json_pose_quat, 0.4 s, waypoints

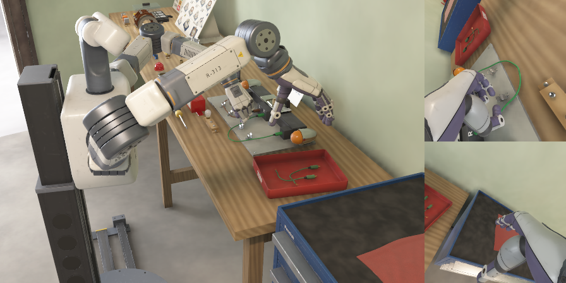R 503 -396 357, 0 0 -100, 100 0 0, 96, tips 15 -12 123, 21 106 124, 4 106 125, -13 107 122, -28 104 102. L 520 229 28, 24 15 -96, -24 97 10, 9, tips 17 -30 106, 17 -65 108, 6 -43 74, -10 -40 66, -21 -39 60. Base. Camera 167 -1274 839, 14 85 -50, 99 -17 -2
{"right": {"position": [0.503, -0.396, 0.357], "rotation": [0.001, -0.707, -0.707, 0.000], "gripper": 0.096, "thumb": [0.015, -0.012, 0.123], "index": [0.021, 0.106, 0.124], "middle": [0.004, 0.106, 0.125], "ring": [-0.013, 0.107, 0.122], "little": [-0.028, 0.104, 0.102]}, "left": {"position": [0.520, 0.229, 0.028], "rotation": [0.127, -0.114, 0.983, 0.064], "gripper": 0.009, "thumb": [0.017, -0.030, 0.106], "index": [0.017, -0.065, 0.108], "middle": [0.006, -0.043, 0.074], "ring": [-0.010, -0.040, 0.066], "little": [-0.021, -0.039, 0.060]}, "base": [0.000, 0.000, 0.000]}

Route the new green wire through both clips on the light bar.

{"left": {"position": [0.477, 0.209, 0.009], "rotation": [0.101, -0.207, 0.973, 0.023], "index": [0.017, -0.065, 0.107], "middle": [0.006, -0.043, 0.073], "little": [-0.021, -0.039, 0.059]}}
